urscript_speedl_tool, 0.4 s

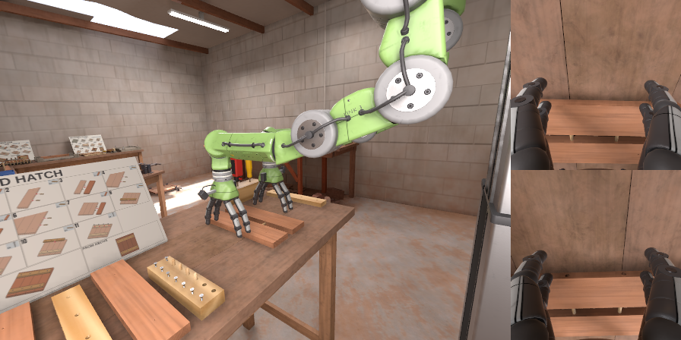R 47 327 859, 1 100 0, 75 -1 -66, 126, tips 18 -74 147, 18 74 147, -18 74 147, -18 -74 147. L -109 321 683, 0 100 0, -75 0 66, 126, tips 18 74 147, 18 -74 147, -18 -74 147, -18 74 146. Base. Camera 364, -1 21 98, 100 6 0

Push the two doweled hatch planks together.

speedl(in_tool([0.002, 0.001, 0.001, 0.00, 0.00, 0.00]), a=5) # right
rq_move(0) # right
set_thumb([0.000, 0.000, 0.000]) # right
set_index([0.000, 0.000, 0.000]) # right
set_middle([0.000, 0.000, 0.000]) # right
set_ring([0.000, 0.000, 0.000]) # right
speedl(in_tool([0.000, -0.002, 0.006, 0.01, -0.01, 0.01]), a=5) # left
rq_move(0) # left
set_thumb([0.000, 0.000, 0.000]) # left
set_index([0.000, 0.000, 0.000]) # left
set_middle([0.000, 0.000, 0.000]) # left
set_ring([0.000, 0.000, 0.000]) # left
set_base([0.000, 0.000, 0.000])
